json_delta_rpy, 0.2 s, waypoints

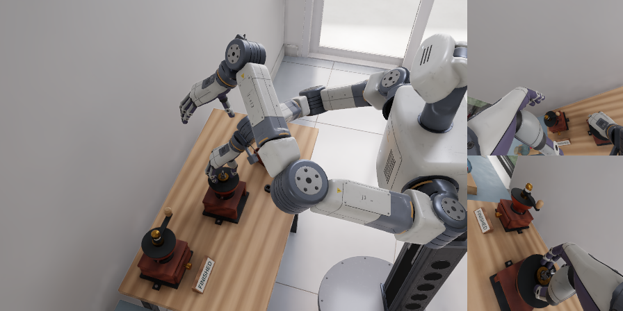R 604 -128 172, 1 -1 -100, 96 26 1, 41, tips 15 19 124, 24 75 126, 6 75 125, -10 41 60, -22 40 54. L 608 -48 546, 0 0 -100, -100 0 0, 96, tips 15 12 123, 21 -106 124, 4 -106 125, -13 -107 122, -28 -104 102. Base. Camera 444 772 1333, 9 -65 -76, -100 -7 -6

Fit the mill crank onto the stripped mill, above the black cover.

{"right": {"position": {"x": 0.0, "y": 0.0, "z": 25.0}, "rotation": {"roll": 0.0, "pitch": 0.0, "yaw": 0.5}, "grip": 0.40, "thumb": {"thumb_x": 0.0, "thumb_y": 4.0, "thumb_z": 0.0}, "index": {"index_x": 0.0, "index_y": -3.0, "index_z": 0.0}, "middle": {"middle_x": 0.0, "middle_y": -2.0, "middle_z": 0.0}, "ring": {"ring_x": 0.0, "ring_y": -1.0, "ring_z": 6.0}, "little": {"little_x": 1.0, "little_y": -1.0, "little_z": 5.0}}, "left": {"position": {"x": 0.0, "y": 0.0, "z": -0.1}}, "base": {"forward": 0.0, "left": 0.1, "turn_left": 0.0}}
